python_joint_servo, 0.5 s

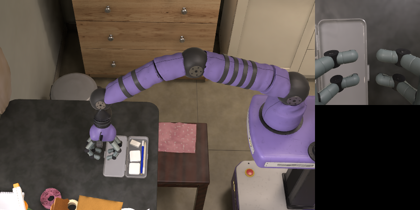R joints 0 64 15 56 7 58 3, 714 158 35, 1 34 -94, 100 -1 1, 22, tips 18 -19 131, 18 19 131, -18 19 131, -18 -19 130. Torso joints 512. Camera 512 982 1521, 1 -58 -81, -100 -2 1
arm.servo_j([0.005, 1.109, 0.263, 0.977, 0.130, 1.019, 0.045])
arm.gripper.move(0.022)
arm.move_thumb(0.018, -0.019, 0.131)
arm.move_index(0.018, 0.019, 0.131)
arm.move_middle(-0.018, 0.019, 0.131)
arm.move_ring(-0.018, -0.019, 0.130)
torso.move(0.512)

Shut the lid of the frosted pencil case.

arm.servo_j([0.001, 1.169, 0.259, 0.929, 0.129, 1.020, 0.041])
arm.gripper.move(0.021)
